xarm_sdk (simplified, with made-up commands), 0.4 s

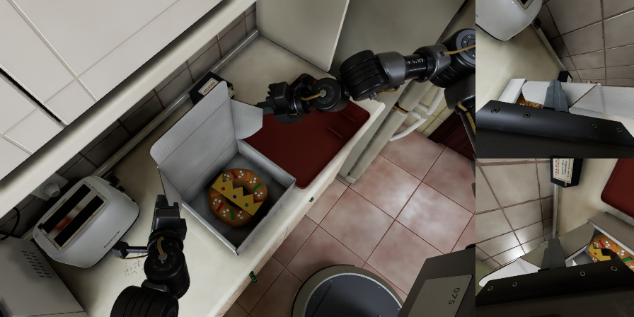R 687 -209 248, 79 36 -49, -45 -21 -87, 0. L 712 124 252, 74 -45 -50, 10 -65 75, 0. Base. Camera 399 145 908, 32 -29 -90, -79 -61 -8
right.set_servo_cartesian([686.7, -209.0, 248.3, -119.6, 0.0, -65.5])
right.set_gripper_position(0)
left.set_servo_cartesian([712.4, 124.0, 252.0, 123.5, -25.8, 42.4])
left.set_gripper_position(0)
base.move(0.0, 0.0, 0.0)

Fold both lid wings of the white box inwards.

right.set_servo_cartesian([669.3, -177.8, 238.7, -119.6, 0.0, -60.8])
left.set_servo_cartesian([691.1, 94.1, 242.0, 123.4, -25.8, 37.5])
left.set_gripper_position(2)
base.move(0.1, 0.0, 0.0)
